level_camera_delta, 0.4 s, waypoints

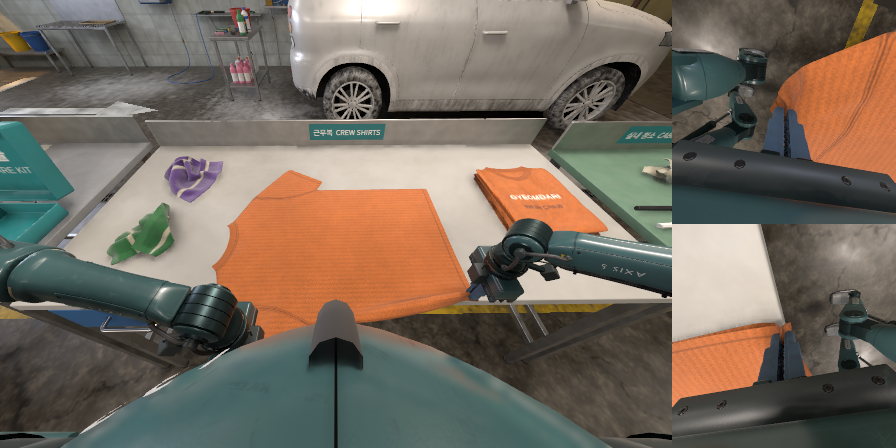R 332 531 254, -1 100 1, 1 1 -100, 4. L -172 519 122, 0 100 1, -1 -1 100, 3. Base. Head 0 48. Camera 1391, 0 74 67, 100 0 0

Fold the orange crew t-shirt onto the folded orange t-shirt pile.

R500500500501501499497 L500500500500500500497 B457500500 E499500
